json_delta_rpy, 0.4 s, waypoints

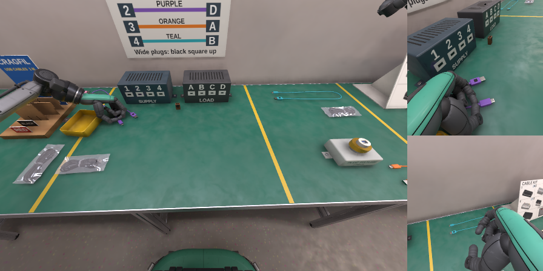R 550 -335 325, 26 34 -90, 78 -62 0, 11, tips 17 29 106, 17 65 107, 6 43 74, -10 40 66, -21 39 60. L 599 322 -4, -32 -35 -88, -75 66 0, 0, tips 18 -39 106, 20 -50 107, 6 -43 71, -10 -40 63, -21 -39 57. Base. Head 0 35. Camera 192 0 387, 65 0 -76, 0 -100 0

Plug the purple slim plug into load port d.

{"right": {"position": {"x": 0.7, "y": 0.7, "z": 0.5}, "rotation": {"roll": -0.1, "pitch": 0.1, "yaw": 0.2}, "thumb": {"thumb_x": 0.0, "thumb_y": -0.6, "thumb_z": 0.0}, "index": {"index_x": -0.2, "index_y": -0.2, "index_z": 0.4}, "middle": {"middle_x": -0.1, "middle_y": -0.1, "middle_z": -1.1}, "ring": {"ring_x": 0.0, "ring_y": 0.0, "ring_z": 0.1}, "little": {"little_x": 0.2, "little_y": -0.3, "little_z": -0.5}}, "left": {"position": {"x": 0.0, "y": -5.0, "z": 30.0}, "rotation": {"roll": -0.1, "pitch": 0.0, "yaw": 0.0}, "grip": 0.01, "thumb": {"thumb_x": 0.9, "thumb_y": -11.0, "thumb_z": -5.9}, "index": {"index_x": 1.9, "index_y": 10.1, "index_z": -6.9}, "middle": {"middle_x": 0.0, "middle_y": -0.1, "middle_z": -5.0}, "ring": {"ring_x": 0.1, "ring_y": 0.1, "ring_z": -4.8}, "little": {"little_x": 0.2, "little_y": -0.1, "little_z": -3.8}}, "base": {"forward": 0.2, "left": 0.1, "turn_left": 0.0}}
